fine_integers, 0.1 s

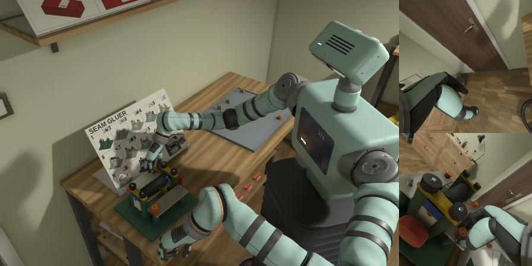R 561 -269 107, 0 1 -100, 83 56 1, 14, tips 12 24 104, 20 50 106, 5 52 105. L 558 233 292, 0 1 -100, -100 0 0, 20, tips 13 -16 104, 12 -62 105, 5 -36 62. Base. Camera 597 663 992, -18 -77 -61, -97 23 0
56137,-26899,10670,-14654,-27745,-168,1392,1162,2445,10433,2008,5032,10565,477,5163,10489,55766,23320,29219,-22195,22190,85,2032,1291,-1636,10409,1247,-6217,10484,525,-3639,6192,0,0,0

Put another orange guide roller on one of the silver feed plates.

56146,-26895,10622,-14654,-27743,-162,1683,1163,2346,10434,2007,5234,10564,477,5265,10493,55794,23324,29203,-22199,22196,77,2020,1276,-1647,10409,1238,-6201,10480,522,-3632,6176,0,-1,0
